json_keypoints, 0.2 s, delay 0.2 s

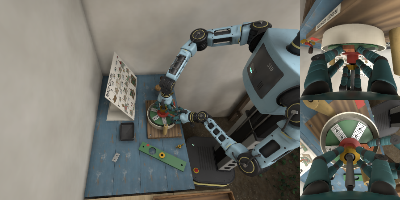R 491 -65 108, 0 0 -100, -93 36 0, 26, tips 19 -21 130, 19 21 130, -19 24 131, -19 -25 130. L 429 -39 67, 71 -40 -57, 49 87 0, 32, tips 19 24 131, 19 -23 131, -19 -24 131, -19 23 131. Base. Camera 561 535 959, 2 -61 -79, -100 -6 2
{"right": {"points": [491.5, -65.3, 227.6, 512.6, -73.1, 107.6, 470.2, -56.5, 107.7], "thumb": [19.2, -21.0, 130.4], "index": [18.6, 20.8, 130.5], "middle": [-18.6, 24.5, 130.8], "ring": [-18.6, -25.0, 130.5]}, "left": {"points": [343.7, 8.9, 136.2, 442.1, -16.7, 67.3, 416.8, -61.6, 67.2], "thumb": [18.9, 24.3, 131.3], "index": [18.6, -23.4, 131.1], "middle": [-18.6, -23.7, 131.3], "ring": [-18.6, 23.2, 131.2]}, "base": [0.0, 0.0, 0.000]}

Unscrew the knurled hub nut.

{"right": {"points": [492.9, -65.3, 228.0, 514.1, -60.1, 107.9, 471.0, -69.7, 108.0], "thumb": [19.1, -22.0, 130.4], "index": [18.6, 22.0, 130.6], "middle": [-18.6, 25.7, 131.0], "ring": [-18.6, -26.0, 130.5]}, "left": {"points": [344.1, 9.6, 134.3, 442.2, -16.1, 65.1, 417.1, -60.7, 65.0], "thumb": [19.1, 23.3, 131.3], "index": [18.6, -23.4, 130.1], "middle": [-18.6, -23.7, 131.5], "ring": [-18.6, 23.6, 131.3]}, "base": [-0.1, 0.0, 0.000]}
